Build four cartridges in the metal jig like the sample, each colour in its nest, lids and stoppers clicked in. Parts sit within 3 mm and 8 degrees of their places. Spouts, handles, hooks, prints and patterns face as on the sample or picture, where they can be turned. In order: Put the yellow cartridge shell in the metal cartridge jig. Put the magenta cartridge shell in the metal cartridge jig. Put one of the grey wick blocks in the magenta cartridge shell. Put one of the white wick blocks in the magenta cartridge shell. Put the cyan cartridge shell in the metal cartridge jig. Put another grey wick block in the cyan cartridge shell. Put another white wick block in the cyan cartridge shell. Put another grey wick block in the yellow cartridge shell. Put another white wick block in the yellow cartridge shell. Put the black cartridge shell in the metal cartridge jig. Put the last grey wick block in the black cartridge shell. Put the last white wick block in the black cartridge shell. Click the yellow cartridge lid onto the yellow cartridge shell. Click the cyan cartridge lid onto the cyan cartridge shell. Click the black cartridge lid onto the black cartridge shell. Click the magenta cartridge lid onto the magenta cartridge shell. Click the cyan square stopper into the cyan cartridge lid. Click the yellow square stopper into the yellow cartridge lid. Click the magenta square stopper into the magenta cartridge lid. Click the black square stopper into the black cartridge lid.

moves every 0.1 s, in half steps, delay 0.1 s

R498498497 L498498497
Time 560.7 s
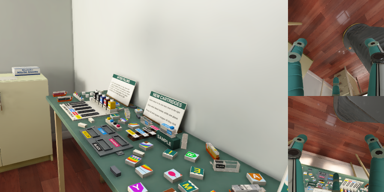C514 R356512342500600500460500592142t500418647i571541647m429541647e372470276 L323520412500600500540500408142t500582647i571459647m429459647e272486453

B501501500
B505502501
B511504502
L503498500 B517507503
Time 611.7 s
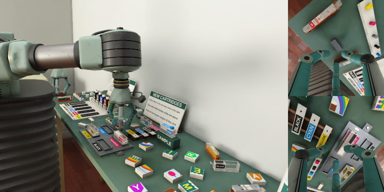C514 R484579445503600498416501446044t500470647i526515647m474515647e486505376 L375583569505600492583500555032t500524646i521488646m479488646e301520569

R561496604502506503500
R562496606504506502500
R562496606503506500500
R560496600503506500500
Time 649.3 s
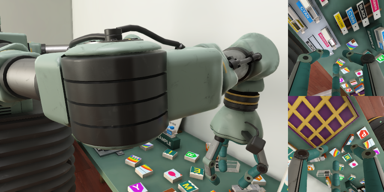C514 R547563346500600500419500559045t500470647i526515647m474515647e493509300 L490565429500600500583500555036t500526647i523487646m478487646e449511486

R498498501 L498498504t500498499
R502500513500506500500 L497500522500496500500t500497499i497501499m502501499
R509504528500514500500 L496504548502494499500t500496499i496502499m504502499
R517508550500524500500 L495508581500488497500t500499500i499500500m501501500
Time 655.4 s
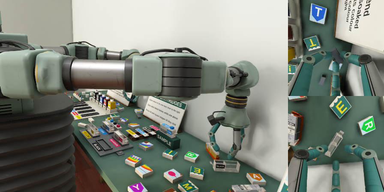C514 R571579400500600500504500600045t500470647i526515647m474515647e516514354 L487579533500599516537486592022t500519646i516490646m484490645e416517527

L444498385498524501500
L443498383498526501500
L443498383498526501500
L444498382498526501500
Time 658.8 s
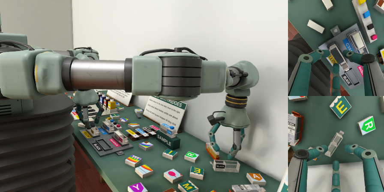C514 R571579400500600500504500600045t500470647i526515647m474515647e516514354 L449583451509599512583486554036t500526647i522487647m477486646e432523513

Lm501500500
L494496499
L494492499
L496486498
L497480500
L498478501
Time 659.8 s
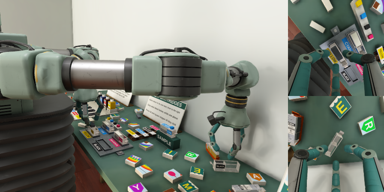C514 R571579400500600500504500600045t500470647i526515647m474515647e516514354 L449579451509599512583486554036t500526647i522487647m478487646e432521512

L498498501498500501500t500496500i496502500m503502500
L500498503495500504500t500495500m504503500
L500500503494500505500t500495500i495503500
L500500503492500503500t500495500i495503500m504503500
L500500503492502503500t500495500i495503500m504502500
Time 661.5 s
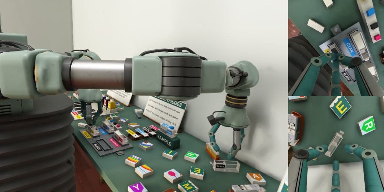C514 R571579400500600500504500600045t500470647i526515647m474515647e516514354 L450582452500600500584500554000t500507648i507496648m493496648e426527518

hold
Li493504496m505503497
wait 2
L496496501
L494490502
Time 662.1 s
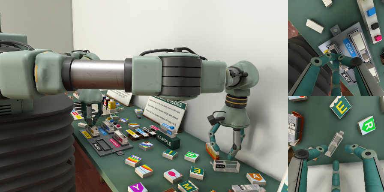C514 R571579400500600500504500600045t500470647i526515647m474515647e516514355 L451583452500600500584500554000t500506647i506496647m493496647e426528518

L493482510
L491476524501500502500
L484480552504500502500
L476488578505500504500
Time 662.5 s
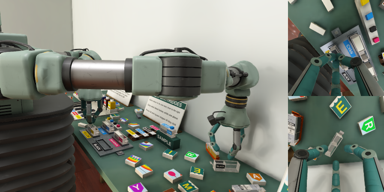C514 R571579400500600500504500600045t500470647i526515647m474515647e516514355 L450580455500600500584500554000t500506647i506496647m493496647e425526519

L471496599506498505500
L470496607506498505500
L469500603506498505500t500500499i499502498m501501499
L473504590507498502500t500510499i508496499m492496499
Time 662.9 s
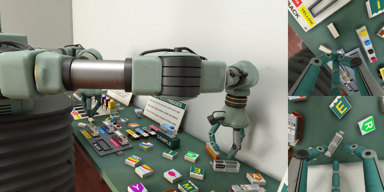C514 R571579400500600500504500600045t500470647i526515647m474515647e516514354 L445580473497600504584501555000t500506647i506496648m493496647e413522529

L481516564t500516499i514493499m487493500
L488524537504500502500t500516500i514492500m487493500
L494520515t500510500
hold
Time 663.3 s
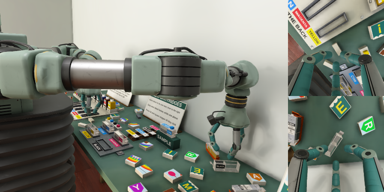C514 R571579400500600500504500600045t500470647i526515647m474515647e516514354 L442583484495600507583501555029t500523647i519489647m480489646e402521535

hold
hold
hold
L497516500
L497534502500498500500
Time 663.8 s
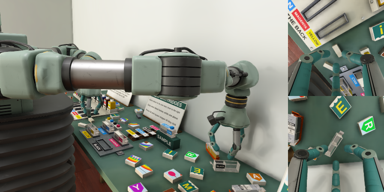C514 R571579400500600500504500600045t500470647i526515647m474515647e516514354 L442584484495600507583500555033t500524647i521488647m479488646e402521535

L497544502
L497538502
L498524501500498497500
L497512500
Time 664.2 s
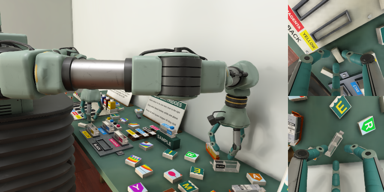C514 R571579400500600500504500600045t500470647i526515647m474515647e516514354 L442591484495600507583500556033t500524647i521488647m479488646e401526534

L497504500
L497500500500500500500
hold
Lt500496500i496502500m502501501
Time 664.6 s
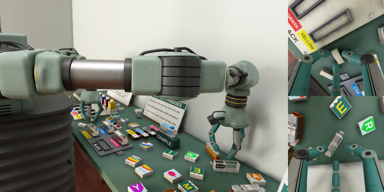C514 R571579400500600500504500600045t500470647i526515647m474515647e516514354 L442592484495600507582500557032t500524647i521488647m479489646e401527535

Lt500495500m503501501
Lt500496500
Lt500497499i495503498m504502499
L497498502t500497499i495503498m504502499
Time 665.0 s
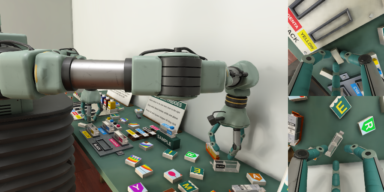C514 R571579400500600500504500600045t500470647i526515647m474515647e516514355 L442592484495600507582500557026t500520647i518489647m482490646e401527535

L497486502i495503498
L497468500t500497499i498502499m503502499
L497454500t500496499
L497452500t500497499i500502500m500502499
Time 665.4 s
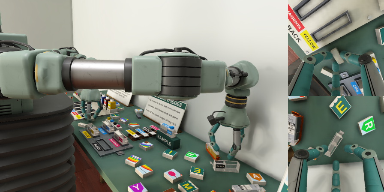C514 R571579400500600500504500600045t500470647i526515647m474515647e516514355 L442589484495600507582500557021t500520646i514491646m484490646e401525535

L497466500t500498499i501501500m499502500
L497482500i502501500m498501500
Lt500499499i500501500m499500500
Lm501500500
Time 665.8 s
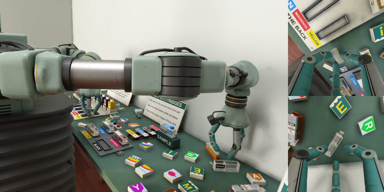C514 R571579400500600500504500600045t500470647i526515647m474515647e516514354 L442584484495600507582500557022t500520646i515490646m484490646e401521535

Lt500497499i498502499m503501499
L499496498i497502499m503502499
L499482496m502502499
L502468486m501502499
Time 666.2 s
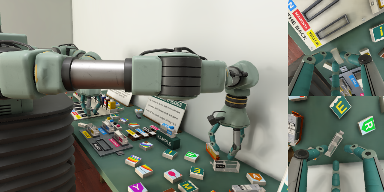C514 R571579400500600500504500600045t500470647i526515647m474515647e516514354 L442583484495600507582500557021t500520646i514490646m485490645e401521535

L509470458i499502499
L516484425499502498500m499501500
L523498400499504498500t500498499i500502499
L526502391
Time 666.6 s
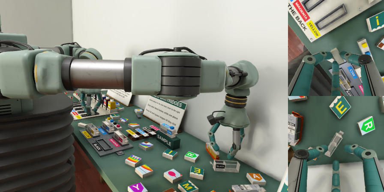C514 R571579400500600500504500600045t500470647i526515647m474515647e516514354 L444579473496600507583500556021t500520646i514490646m485490645e412520529

L524502395499504498500t500497499i499502499m500502499
L520500403
L515498424498502497500
L511498444
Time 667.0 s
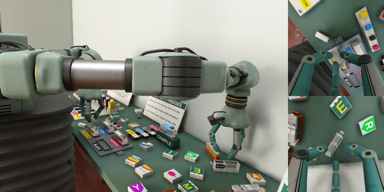C514 R571579400500600500504500600045t500470647i526515647m474515647e516514354 L448580457496600507584499554021t500520646i514490645m485491645e424522520

L506498471i499503499m501501500
L500500487
hold
hold
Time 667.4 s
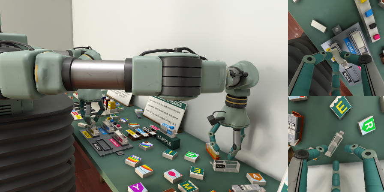C514 R571579400500600500504500600045t500470647i526515647m474515647e516514354 L450580451497600506584499554020t500520646i515491645m485491645e430523514

hold
L496502501502500496500
L494506499m499502500
L494512499502500496500
L496514501500500497500
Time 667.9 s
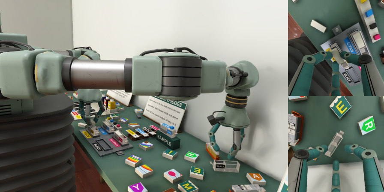C514 R571579400500600500504500600045t500470647i526515647m474515647e516514354 L450581451499600507584497554020t500520646i515491645m485491645e430524514

L496510501
Lt500497499i499502500m500501500
Lt500499500i500501500
Lt500501500i501500500m499500500
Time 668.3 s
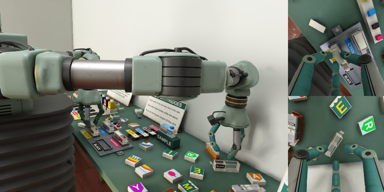C514 R571579400500600500504500600045t500470647i526515647m474515647e516514354 L449583451500600507584496554020t500520646i515491645m485491645e430525514

Lt500502500i502499500m498499500
Lt500503500i503498500m496498500
Lt500504500i504498500m495497501
hold
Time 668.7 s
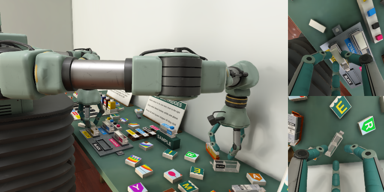C514 R571579400500600500504500600045t500470647i526515647m474515647e516514354 L449583451500600507584496554024t500522647i516490646m484491645e430525514

Li503498501m497498501
Li503499501m498499501
Li503499501m498499501
hold
Li502499500m498499500
L496496498
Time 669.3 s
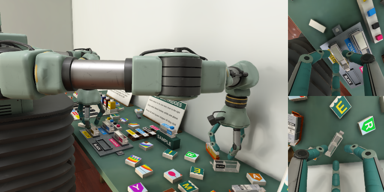C514 R571579400500600500504500600045t500470647i526515647m474515647e516514354 L449583451500600507584496554034t500526647i521488647m479488647e430525514

L496492498
L496486498
L497480500
L498478501t500495500i497502500m503502500
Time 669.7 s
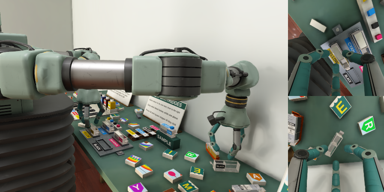C514 R571579400500600500504500600045t500470647i526515647m474515647e516514354 L449581451500600507584496554036t500526647i522487646m477487646e430524514

L500480503i496502500m508505500
Lt500494500i496502500m504502500
Lt500494500i496502500m504502500
L498496501t500496500i496503500m503502500
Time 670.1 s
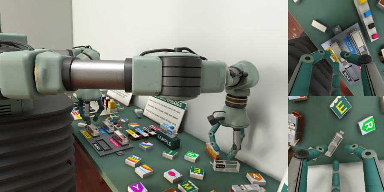C514 R571579400500600500504500600045t500470647i526515647m474515647e516514354 L449579451500600507584496554025t500520647i519489646m483490647e430522514

Li496503500m503502500
Lt500497499i497502499m503502499
Lt500496498i496502498m504502498
R496498501 L495498504t500501500i499500500m501500500e497508500
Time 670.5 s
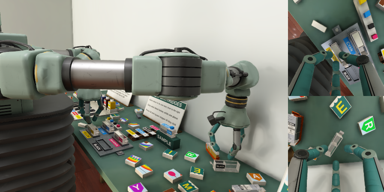C514 R571579400500600500504500600045t500470647i526515647m474515647e516514354 L450579451500600507584496554017t500516646i515492646m486492646e430522514

R497510500 L488494521t500502501i500500501
R498522497 L478490544t500502501
R499532496 L466486575
R498532497 L457480597497500500500
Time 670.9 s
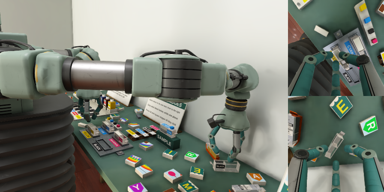C514 R571582400500600500504500600045t500470647i526515647m474515647e516515355 L448578456500600507584496554017t500516647i514492647m486492646e427522517

R499528498 L451476612
R497524500 L447476617497500500500
R497514500 L449476618497500500500
R494508499t500504500i496498500m505498500 L447476620
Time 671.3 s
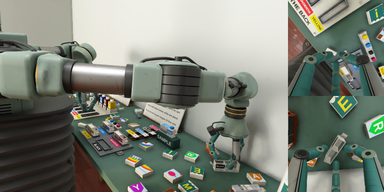C514 R571587399500600500504500600045t500470647i526515647m474515647e516519355 L439574476500600505584497554017t500516647i514492647m486492646e407518532

Rt500505500m505497500 L449476618497500500500
R497498500t500505500i496498500m505497500 L447476620
Rt500505500i496497500m504497500 L449476618498500501500
Rt500503499i497498499m504498498 L449476618498500501500
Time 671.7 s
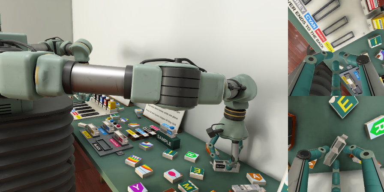C514 R571588399500600500504500600035t500475647i523513647m478512647e516519355 L430570498500600503584498554017t500516647i514492647m486491646e380514541

Rt500506498i492496497m508496497 L449476618
Rt500501499i498499499m502499499 L449476618497500500500
Rt500504499i496497499m505497499 L452476613497500500500
Rt500508498i493495498m508494497 L453478605
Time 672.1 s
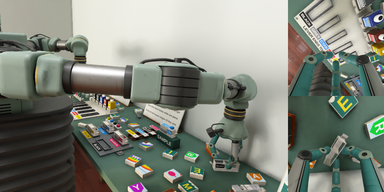C514 R571588399500600500504500600028t500477646i519511645m482511646e516519355 L421566519500600501584499555017t500516647i514492647m486491646e357512542

R499488498t500509497i492495497m510493496 L463482585
R499478498i492495496 L472486563500500500500
R499464498i495496498m506494497 L485492534
R496458498t500505498i497497499m504496498 L492494513
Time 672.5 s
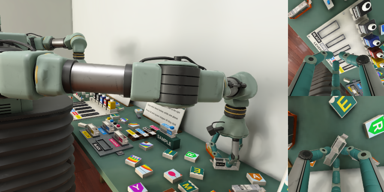C514 R571586400500600500504500600025t500478646i517510645m484510646e516519355 L415564534500600500584500555017t500516647i514492647m486491646e345512540

R496456498t500504499i499498500m502496499
R496462498t500503499i500498500m501497499
R499476498t500503499i501499499m500497499
R499488498t500502499i501499500m500498500
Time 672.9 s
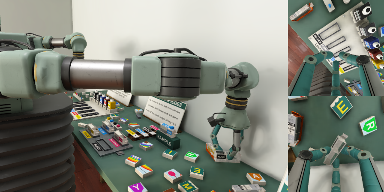C514 R571579399500600500504500600026t500477647i518511646m483510646e516515354 L415563535500600500584500555017t500516647i514492647m486491646e344512540

Ri500499500m501499500
Rt500503499i499499500m502499499
Ri498498499m503498498
Ri498499499
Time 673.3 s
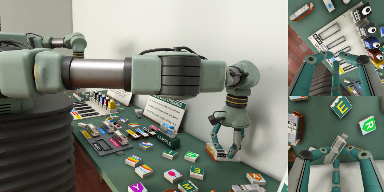C514 R571579400500600500504500600027t500477647i518511646m483511646e516514355 L415563535500600500584500555017t500516647i514492647m486491646e344512540

Rm501498499
Rm502497499
R498498497t500504499i498498499 L500498497
Rm503497499
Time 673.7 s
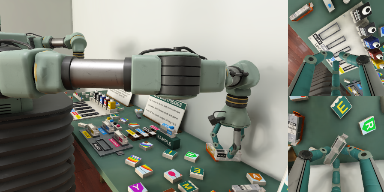C514 R571579399500600500504500600027t500477647i518511646m483511646e516514354 L415563535500600500584500555017t500516647i514492647m486491646e344512540

Ri498497499
Ri498498499
Rt500503499i499498500m501498500
Rt500502499i500499500
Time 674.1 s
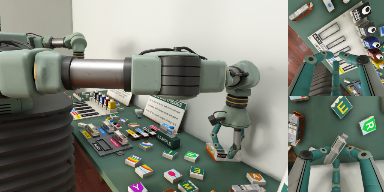C514 R571579399500600500504500600026t500477647i518511646m483511646e516514354 L415563535500600500584500555017t500516647i514492647m486491646e345512540

R494490499500498500500m501499499
R488478501500496500500
R475474504500486500500t500502500i501500500m500499500 L499496498
R456480508499474498500m500499500
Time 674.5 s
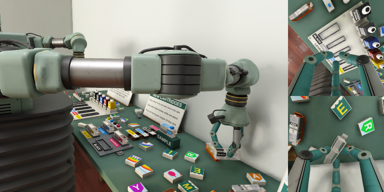C514 R570577400500600500503500600027t500477647i518511646m483511646e516513354 L415564535500600500584500555017t500516647i514492647m486491646e345512540

R440492513498464501500t500502499i499499499m501498499
R431496514498460501500m501498499
R428498517498458501500i500499500
R428498517500456500500i500499500
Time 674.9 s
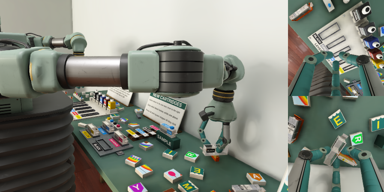C514 R558576402500600499478501597027t500477647i518511646m483511646e515511347 L415563535500600500584500555017t500516647i514492647m486491646e345512540

R428498517500456500500t500505498i496497498m504496498
R428498517500458500500t500506498i495496498m505496498
R428496517498458501500m506496498
R426498515498458501500t500506498
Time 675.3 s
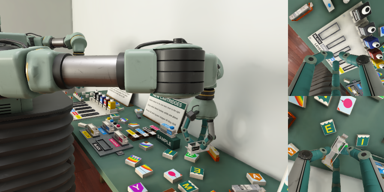C514 R547576405501600499455502589025t500478646i517511645m483511646e514510343 L415563535500600500584500555017t500516647i514492647m486491646e345512540

R426498515500456503500m504496498
R426498515501456502500t500504499i498498499m503497499
R428498517500456500500t500503499i499499499m501497499
R429498516500458500500t500502499m500498499e500488507
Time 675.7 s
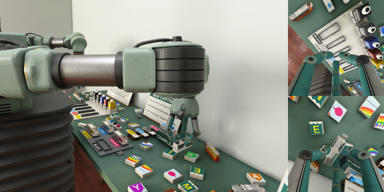C514 R532576409501600499430502572025t500477647i517511646m484511646e514509341 L415563535500600500584500555017t500516647i514492647m486491646e345512540

R429498516500458500500i500499500
R429498516500458500500i501499500
R428496517500456500500t500504499i498498500m503497499 L499498498
R428498517498456501500t500506498i495496498m505496498
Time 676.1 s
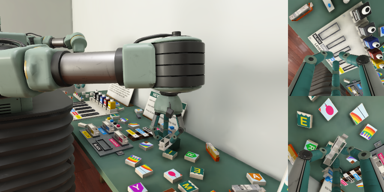C514 R519576412502600498414502550026t500477646i518511646m483511646e514507343 L415563535500600500584500555017t500516647i514492647m486491646e345511540

R428498517498458501500t500507497i494496497m506495497
R428498517500458500500t500506498i496496498m505496498
R428498517500458500500t500504499i498498499m503497499
R429498516500456500500i499498499m502498499
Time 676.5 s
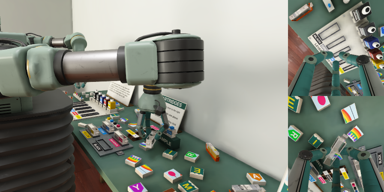C514 R508576415502600498404503529024t500478646i516511645m484510646e514507346 L415563535500600500584500555017t500516647i514492647m486491646e345511540

R429498516500456500500t500503499i500498500m501498499
R429498516500456500500i501499500m501498500
R426498515500458500500t500502499m500498500
R426498515500458500500i501500500m500499500
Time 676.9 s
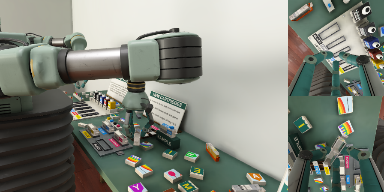C514 R494576418503600499400503498026t500477647i517511646m483511646e515505353 L415563535500600500584500555017t500516647i514492647m486491646e345511540

R426498515500458500500
R429498516500456500500m500499500
R428498514500456500500
R428498514500458500500i500498499m501498499
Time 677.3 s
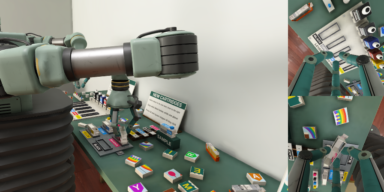C514 R481576421504600500404504471027t500477646i518511646m483511646e515504363 L415563535500600500584500555017t500516647i514492647m486491646e345511540

R431500514500458500500i499498500
R434502515502460499500
R446510511502468499500t500504499i498498500m502498499
R462524506500478500500i498498499e497508540
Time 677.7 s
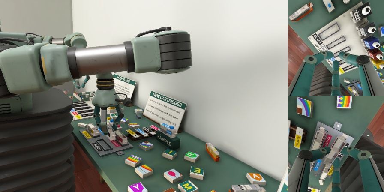C514 R470576424505600501413504451026t500477647i517511646m483511646e515504372 L415563535500600500584500555017t500516647i514492647m486491646e345511540

R481528502i499499499e498514524
R493518498501496502500t500503499i500499499m501498499
R499506498t500502499i501499500m500498500
hold
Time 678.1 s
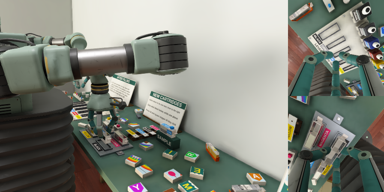C514 R467580425504600501417504445026t500478647i517511646m484511646e514506378 L415564535500600500584500555017t500516647i514492647m486491646e345512540

R499498498500500500500m499499500
hold
R500504497
R500514497498500501500i499499499m501498499
